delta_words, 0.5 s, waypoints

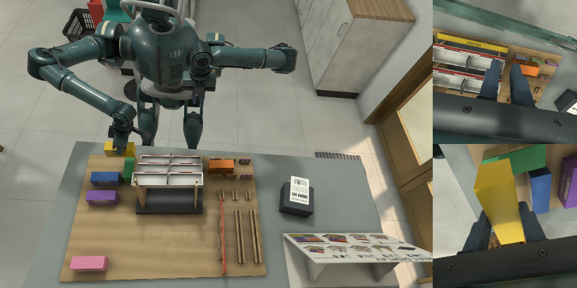R -290 920 561, -26 97 0, 4 1 -100, 38. L -1 765 683, -1 100 1, 100 1 3, 16. Base. Camera 1086, 7 84 54, 100 -9 0

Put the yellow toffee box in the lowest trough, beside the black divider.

R right 115 up 20 near 4 tipright 1 close 38 L right 0 B500500500
